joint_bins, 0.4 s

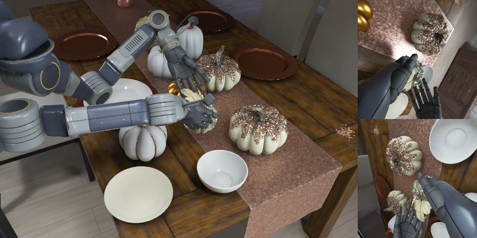R joints -77 82 83 43 -30 -55 86, 422 449 242, -14 99 1, 39 6 -92, 29, tips 56 104 74, 26 141 101, 5 155 100, -18 146 94, -39 121 88. L joints 87 52 -29 74 84 -109 83, 399 505 244, 56 -83 -5, -31 -27 91, 30, tips 56 -104 75, 27 -143 97, 4 -153 103, -18 -145 97, -40 -123 85. Torso joints 530. Camera 601 -298 794, -23 73 -64, 95 31 1

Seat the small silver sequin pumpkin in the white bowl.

158 130 136 136 138 87 91 65 128 128 128 128 128 128 128 126 130 128 127 130 128 128 128 110 104 122 176 111 155 172 74 128 128 128 128 128 128 128 128 127 128 128 128 128 128 128 128
